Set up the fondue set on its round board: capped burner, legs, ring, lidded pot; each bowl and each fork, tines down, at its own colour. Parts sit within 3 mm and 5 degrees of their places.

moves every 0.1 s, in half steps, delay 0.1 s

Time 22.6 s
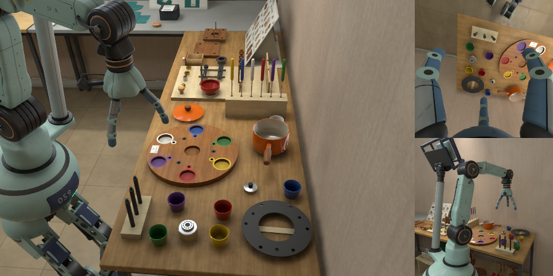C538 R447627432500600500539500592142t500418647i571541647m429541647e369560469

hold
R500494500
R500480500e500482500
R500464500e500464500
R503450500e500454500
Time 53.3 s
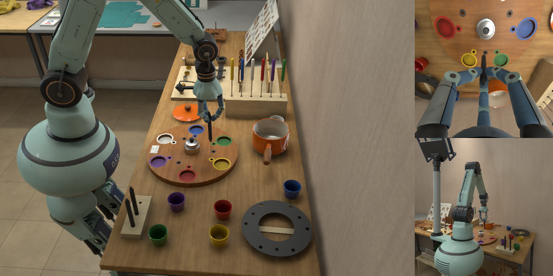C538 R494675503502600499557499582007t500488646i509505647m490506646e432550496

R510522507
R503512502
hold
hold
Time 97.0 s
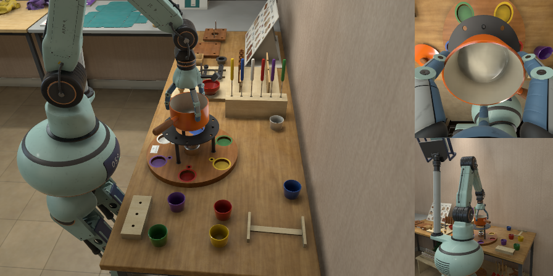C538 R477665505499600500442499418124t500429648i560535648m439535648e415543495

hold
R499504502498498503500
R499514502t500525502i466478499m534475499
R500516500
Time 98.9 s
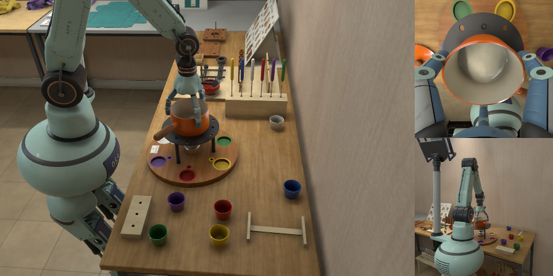C538 R477671506498600499443498418131t500425647i562536648m436536648e420544496

Rt500498500i504502499m498502499
hold
R500498500t500497500i504502499m497502499
R500494500
R500486500
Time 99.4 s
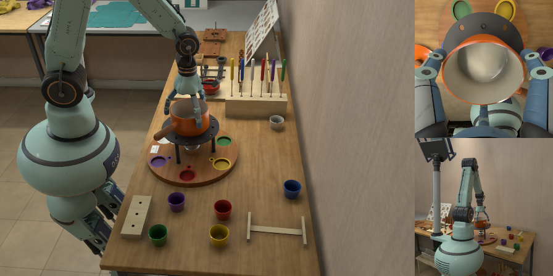C538 R477671506498600499443498418142t500419647i570540647m431540646e420544496

R500478500
R500470500
R500462500
R500462507502498501500t500512500i489494500m511494500
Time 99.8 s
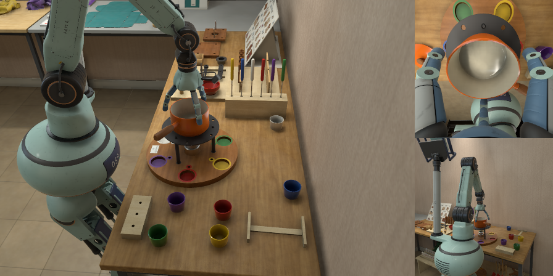C538 R477666506498600499443498418142t500418647i571541646m429541646e417543496

R499470522502496501500
R499478536500494500500t500510500i490495500m510494500
R500482549500490500500t500507500i491495500m510494500
R499484560500488500500t500506500i490494500m510494500
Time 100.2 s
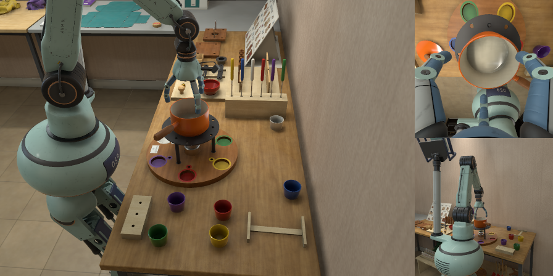C538 R477660510498600499445498416123t500429647i560535647m440535647e413542496

R498488568500488500500t500505499i490494500m510494500
R497492569502488501500t500506499i490494500m510494500
R497496569503488500500t500507500i490494500m510494500
R497504569503488500500t500509500i490494500m510494500
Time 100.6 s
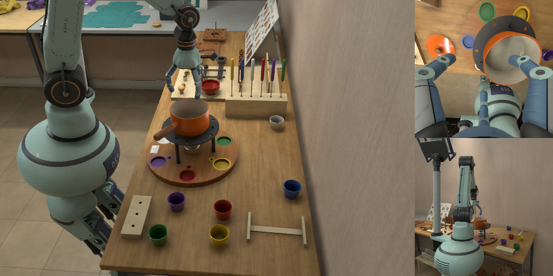C538 R477657524498600498453498412100t500437647i548528647m452528647e413542499

R496514568503490500500t500509500i490494500m510494500
R495522565501488498500t500509500i490494500m510494500
R495530563500488500500t500509500i489494500m511494500
R494536560502488501500t500511500i495497500m505498500
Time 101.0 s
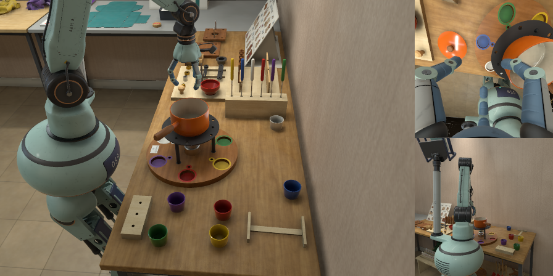C538 R476660540499600499462498407071t500450647i535520647m465520647e419545506

R494542557503488500500t500512500i495497500m504498500
R492546553501488498500t500512500m502499500
R491548550501488498500t500502500i494497499m506496499
R492548549503488500500t500509497i486492495m515491495
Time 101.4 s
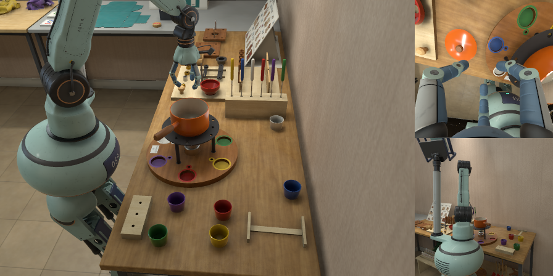C538 R474668551499600499470499405055t500462647i529517647m470517647e424548512

R493548547503488500500t500504499i496498499m504498499
R492550546501488498500t500510498i493496498m507496498
R492552546501488498500t500499501i508504502m492505502
R493554544500490500500
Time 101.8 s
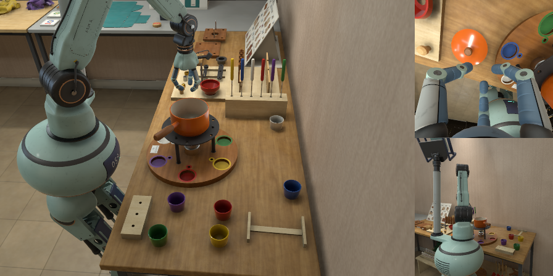C538 R473679561499600499479499402037t500470645i521512645m479512645e429553521

R494552543500490500500
R492550539503490500500
R494542533503490500500
R495532524501492498500
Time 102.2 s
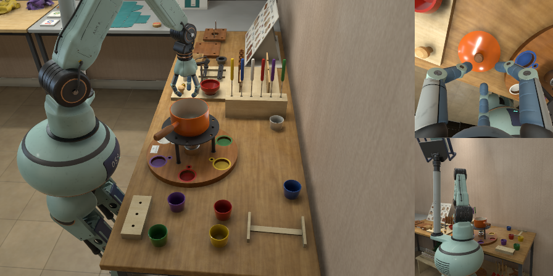C538 R471690571499600500487500401048t500467646i528516646m472516646e435560530

R497524515501494498500
R499514509
hold
R500502500500500500500
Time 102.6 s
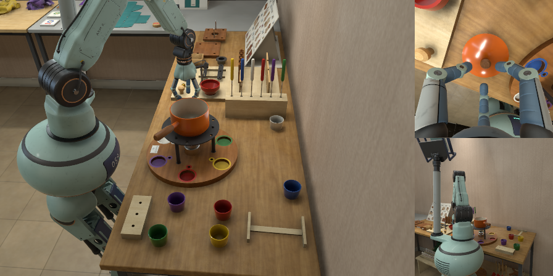C538 R470696575500600500491500400049t500467646i528516646m472516646e437564534

hold
hold
R500514497
R499530494
R500544493
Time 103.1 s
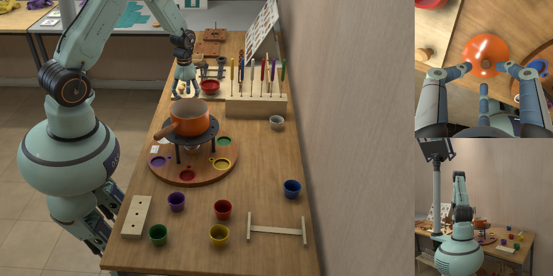C538 R470697574500600500491500400049t500467646i528516646m472516646e437565534

R500552493499500502500
R501544496
R500532500
R500518500
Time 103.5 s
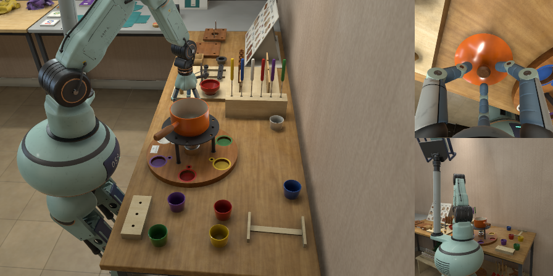C538 R470707573499600500491499400049t500467646i528516646m472516646e441571538

hold
hold
Rt500505501i496498501m504498501
Rt500511501i490495501m509494501
Rt500511500i490494500m510494500
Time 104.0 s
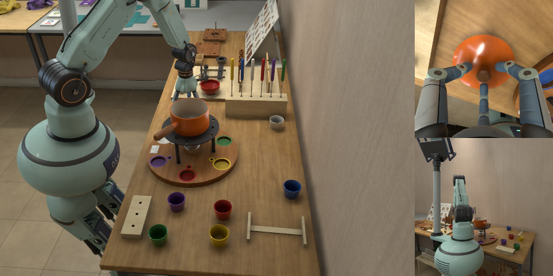C538 R470709573499600500491500400045t500470647i527515647m474516647e442572539

Rt500513500i488493500m511493500
Rt500504499i495497498m505497498
Rt500510496i488493494m512493494
Rt500517490i479488486m521488486
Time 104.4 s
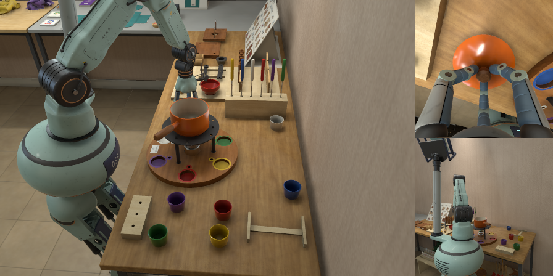C538 R470709573499600500491500400025t500480647i518510647m482510647e442572539

Rt500520489i475486484m525486484
Ri476486484
Rm524485484
hold
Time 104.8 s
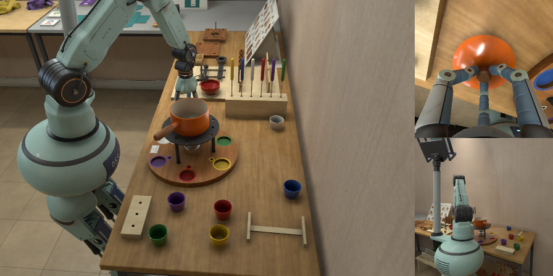C538 R470709573499600500491500400022t500482646i516509646m483510646e442572539

hold
hold
hold
R500496500
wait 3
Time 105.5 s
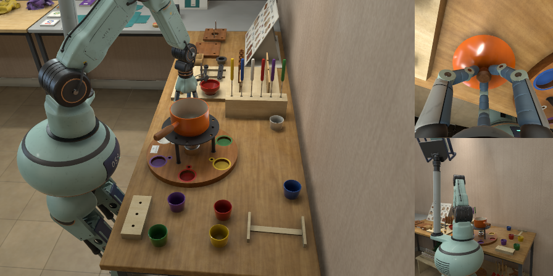C538 R470709573499600500491500400022t500482646i517509646m483510646e442572539

R498478499
R498458499
R499432494
R500410486
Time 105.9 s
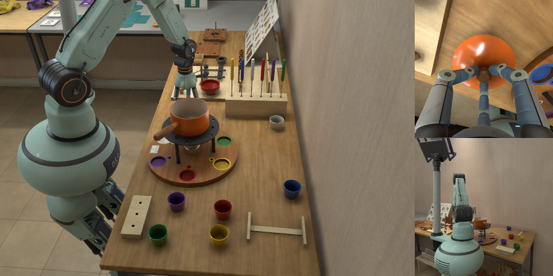C538 R470701573499600500491500400022t500482646i517509646m483510646e439567535

R501396474
R501396464i475488484
R505400455
R506402443499500502500
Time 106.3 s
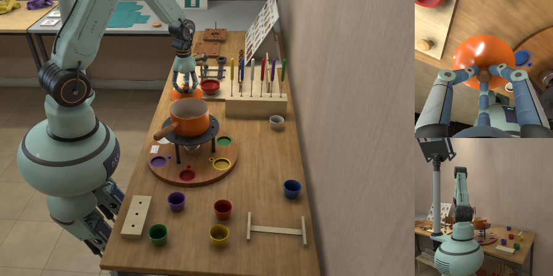C538 R471682567500600500491500400022t500482646i516509646m483510646e432557526

R508408434
R510410428
R513418423
R517424418
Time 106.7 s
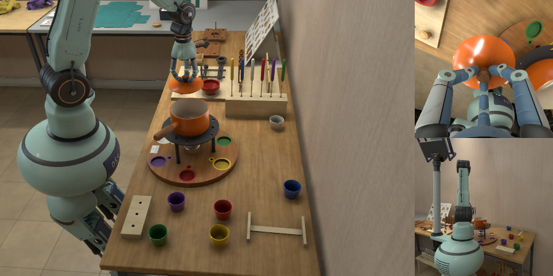C538 R473660550499600500491500400022t500482646i516509646m483510646e418545508

R520438411
R521454402
R517476394496500502500
R512494390
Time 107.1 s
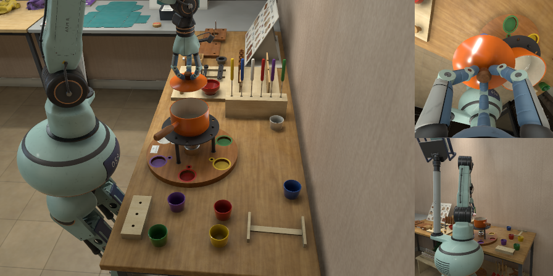C538 R476651532499600500491500400022t500482646i516509646m483510646e412542500

R507506394
R502510401
R500514424
R500514448
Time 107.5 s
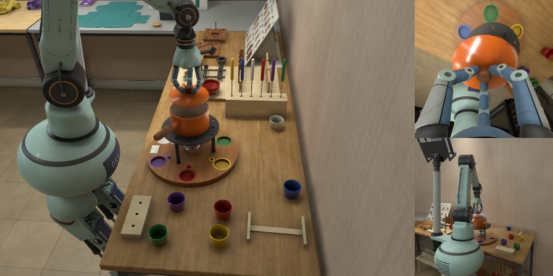C538 R477652511498600499491499400022t500482646i516509646m483510646e409541495

R501510474
hold
hold
hold
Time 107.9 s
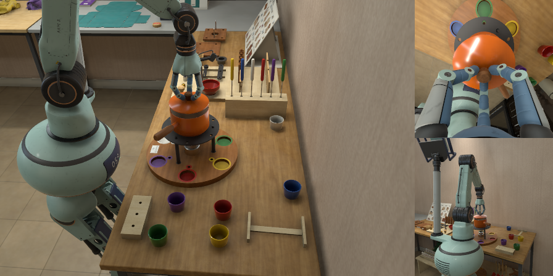C538 R477654506498600499491498400022t500482646i516509646m483510646e409541494

hold
hold
R500500500
hold
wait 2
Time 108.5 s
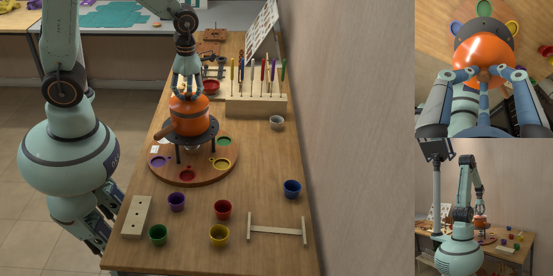C538 R477654506498600498491498400022t500482646i516509646m483510646e409541494

R500508497
R498520496502500501500
R500522497
R501516498
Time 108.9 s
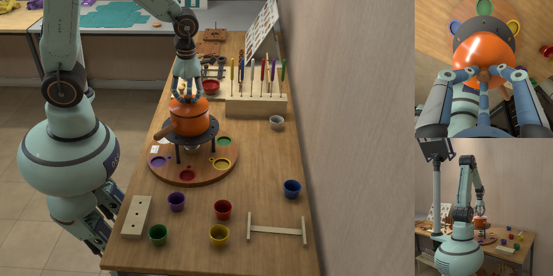C538 R477658506497600499491499400022t500482646i516509646m483510646e411541495

R500508500
hold
hold
hold
R500500500t500510495i487493493m513492493
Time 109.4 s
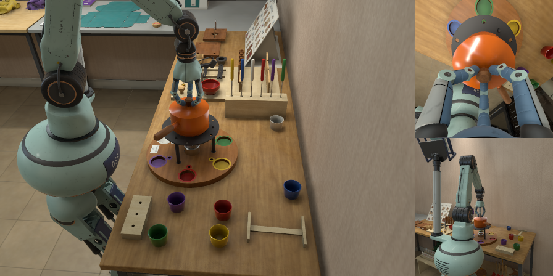C538 R477659506498600499491499400022t500482646i516509646m483510646e412542495

Rt500501500i499500500m501500500
Rt500498500i502501500m498501500
Rt500496500i503502500m497502500
Rt500494500i505503500m495502500
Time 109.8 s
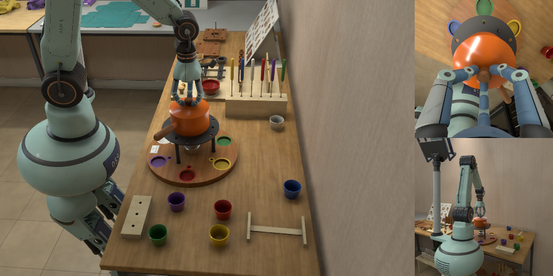C538 R477659506498600499491499400025t500480646i518510646m482511646e412542495

Rt500494500i505503500m495502500
Rm497501500
hold
R500498500t500499500i501501500m499501500
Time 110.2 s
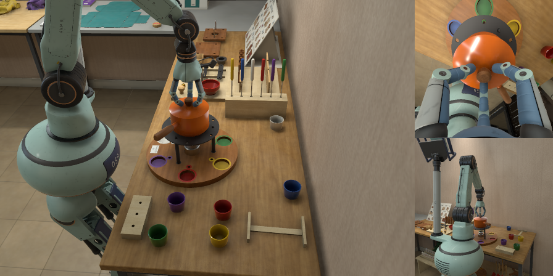C538 R477659506498600499491499400037t500473646i523513646m477513646e412542495

R500492500
R500482500
R500466500
R499458487500498500500
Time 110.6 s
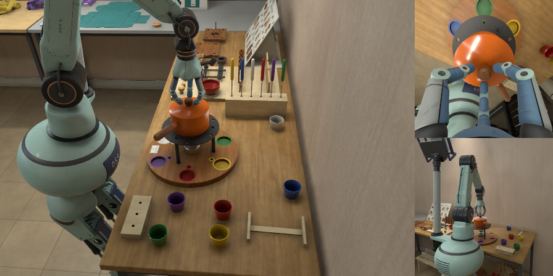C538 R477657506498600499491499400039t500473646i524514646m476514646e411541495

R497462463500494500500
R493476438500490503500t500496500i504502500m496502500
R489490416500488503500
R485506404500486503500
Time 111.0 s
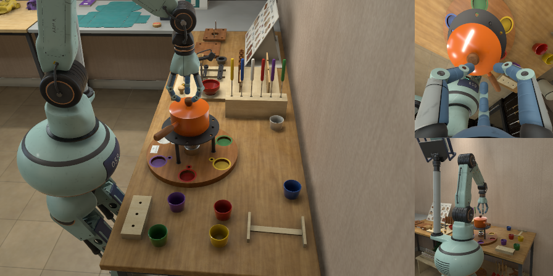C538 R476650496497600500496499400043t500471646i525515646m474515646e406540493

R480520400500486503500
R481534403499486502500t500496500i504502500m497502500
R481542406499486502500
R481548410499486502500
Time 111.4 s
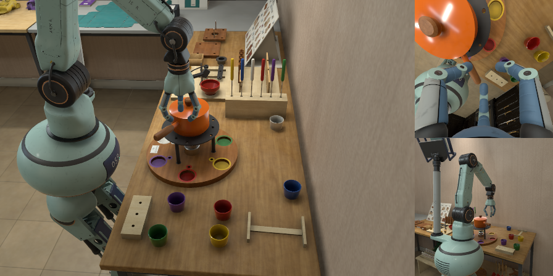C538 R472655475495600500507501400051t500467646i529517646m471517646e406540490

R480552412499486502500
R480554412499486502500t500496500i503502500m496502500
R480556412500486503500
R478558413500486503500t500493500i506503500m494503500
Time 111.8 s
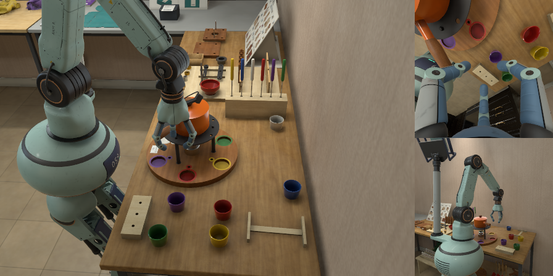C538 R467666456494600501517502401058t500463646i532519646m468518646e414543485

R479558416499486502500
R480558414499486502500i503502500
R480558414499486502500
R477558415499486502500t500496500i503502500m496502500
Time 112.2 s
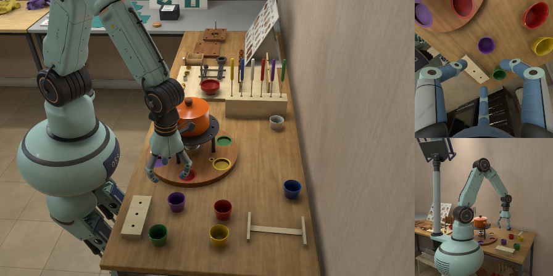C538 R463678437492600502527504404068t500458646i536521646m464521646e423548473

R479558416499486502500
R479558416500486503500
R480554422500486503500m499501500
R485546435499490502500
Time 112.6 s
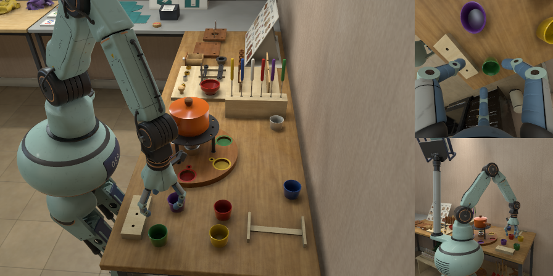C538 R458690419490600502537505407075t500454646i539523646m460522646e430556459

R490536456499492502500
R493524475
hold
hold
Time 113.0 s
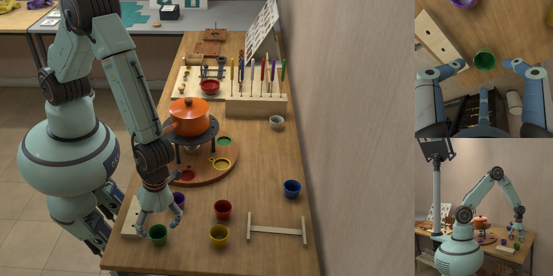C538 R456697411489599502542506409075t500454646i539523646m460523646e433563450

hold
R500500500
R500502500
R500514500
R500530503
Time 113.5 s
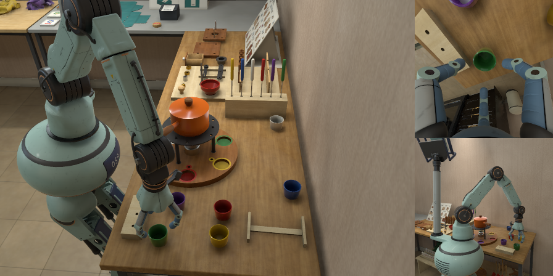C538 R456697411489599501541505409075t500454646i539523646m460523646e433563450

R499544504
R499552504500498500500
R500546503
R502532501
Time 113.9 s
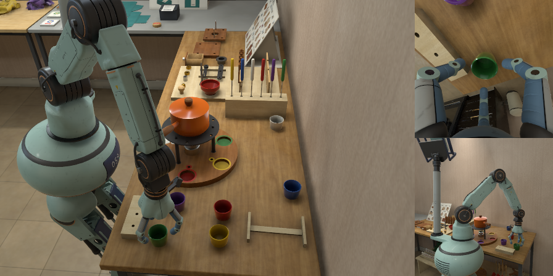C538 R456705412489599501542506409075t500454646i539523646m460523646e437568446

R500516500
hold
hold
Rt500506500i495497500m505497500
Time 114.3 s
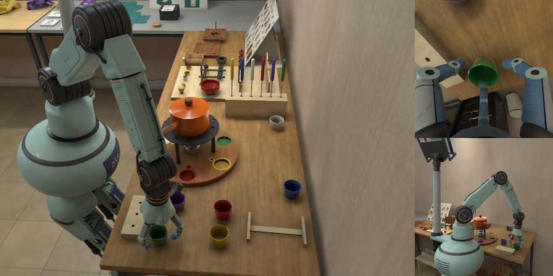C538 R456710412489599501542505410075t500454646i539523646m460523646e438571444

Rt500512500i490494500m510494500
Rt500512500i490494500m510494500
Rt500511500i490494500m510494500
Rt500502500i497498500m503498500
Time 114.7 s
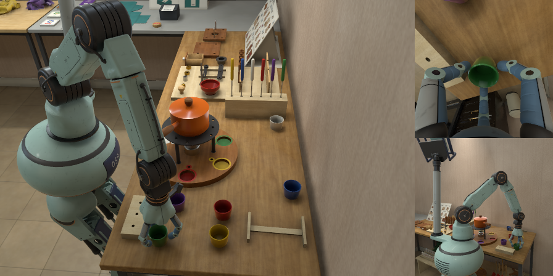C538 R456710412489599501542505410054t500465646i530518646m469518647e438571444

Rt500506498i491495497m509495497
Rt500512495i484491493m516491493
Rt500515495i481489492m519489492
hold
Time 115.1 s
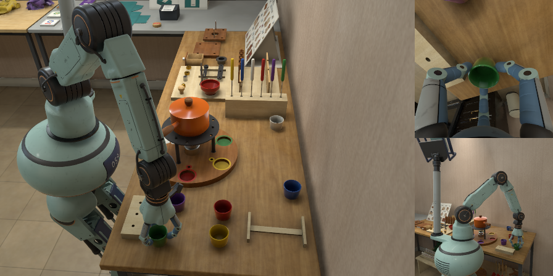C538 R456710412489599501542505410048t500468646i528516646m473516646e438571444

hold
R507484505m517490493
R517470514500498500500
R537464534500494500500
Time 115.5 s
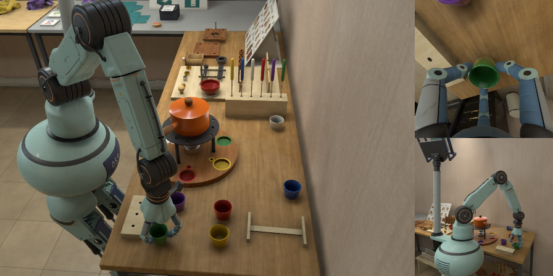C538 R457708413489599501542505410047t500468646i528516646m473516646e438570445

R557462551500492500500
R570462560500490500500
R573464567500488500500
R575468571500488500500
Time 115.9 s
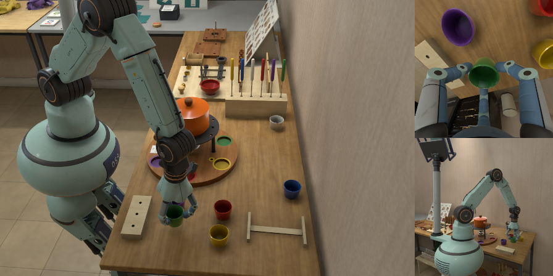C538 R470700424489599500548505413047t500468646i528516646m473516646e440566455

R575472573501490498500
R574476575503490500500
R573478577503488500500
R570480577500488500500
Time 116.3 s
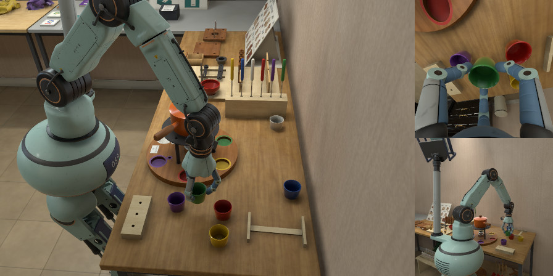C538 R488693442489599499557505418047t500468646i528516646m473516646e446564468

R571482580500488500500
R568486583503490500500
R567490585503490500500
R563492587501488498500
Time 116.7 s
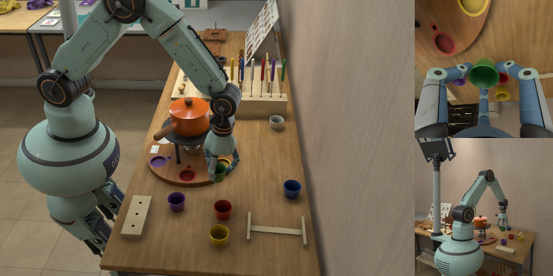C538 R501690457489599498562506422047t500468646i528516646m473516646e450565475

R559494589501488498500
R554496593501488498500
R547498595502488501500
R538502598502490501500
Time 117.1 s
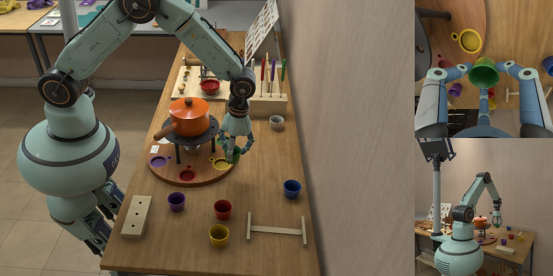C538 R513689477489599497569506428047t500468646i528516646m473516646e455569484

R532506604501490498500
R516512605501488498500
R503516606501488498500
R488524602502488501500
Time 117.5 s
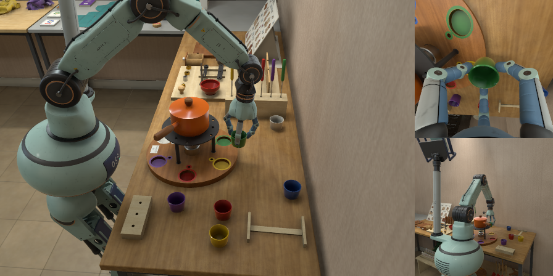C538 R519691499489599497575506434047t500468646i528516646m473516646e459573495

R476530596502490501500
R465534576503492500500
R462534554501492498500
R465532529500494500500
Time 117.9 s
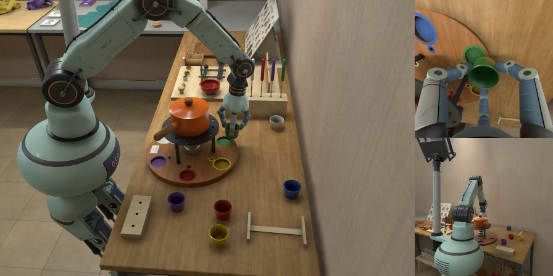C538 R512699519490599496580506441047t500468646i528516646m473516646e459575507

R470528511502496501500
R483516503
R496504499
hold
